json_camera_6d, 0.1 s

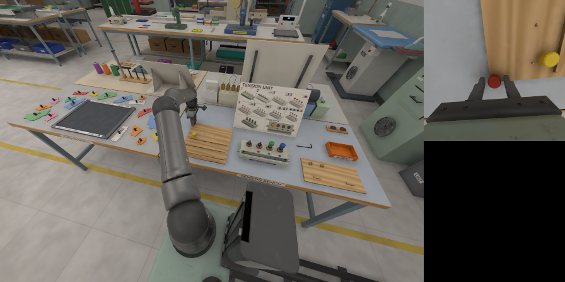R -128 -136 1042, 0 65 76, -24 74 -63, 42. Base. Camera 735, 0 -64 -77
{"arm": {"position": [-0.128, -0.136, 1.042], "rotation": [0.971, 0.185, -0.154, -0.240, 0.741, -0.627], "gripper": 0.042}, "base": [0.000, 0.000, 0.000]}

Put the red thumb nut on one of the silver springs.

{"arm": {"position": [-0.128, -0.136, 1.042], "rotation": [0.971, 0.186, -0.152, -0.240, 0.746, -0.621], "gripper": 0.035}, "base": [0.000, 0.000, 0.000]}
